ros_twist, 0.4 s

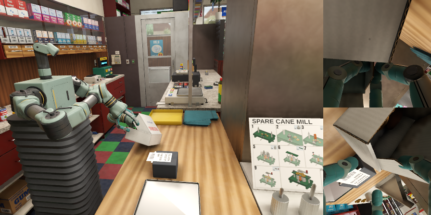R 565 -117 191, 60 13 -79, 71 37 60, 64, tips 0 -39 147, 37 20 146, -34 20 147. L 601 91 106, 98 -8 -20, -15 43 -89, 3, tips 0 6 145, 10 -13 148, -4 -5 146. Base. Camera 849 -1036 582, -13 94 -30, 99 13 -4

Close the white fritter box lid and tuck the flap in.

right_twist: {linear: {x: 0.000, y: 0.001, z: 0.000}, angular: {x: 0.01, y: 0.00, z: -0.01}}
right_gripper: {position: 0.047}
right_thumb: {thumb_x: 0.000, thumb_y: 0.000, thumb_z: 0.000}
right_index: {index_x: -0.005, index_y: -0.002, index_z: -0.002}
right_middle: {middle_x: 0.000, middle_y: 0.000, middle_z: 0.000}
left_twist: {linear: {x: 0.000, y: 0.000, z: 0.000}, angular: {x: 0.00, y: 0.00, z: 0.00}}
left_gripper: {position: 0.000}
left_thumb: {thumb_x: 0.000, thumb_y: 0.003, thumb_z: 0.003}
left_index: {index_x: 0.005, index_y: -0.003, index_z: 0.003}
left_middle: {middle_x: -0.005, middle_y: -0.005, middle_z: 0.002}
cmd_vel: {linear: {x: 0.000, y: 0.000}, angular: {z: 0.000}}
